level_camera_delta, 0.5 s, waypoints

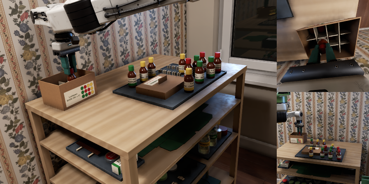R -302 291 992, 0 100 0, -61 0 -79, 23. Base. Camera 412, -3 38 92, 100 8 0

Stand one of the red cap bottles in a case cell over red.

R500528499500500500477 B500500500
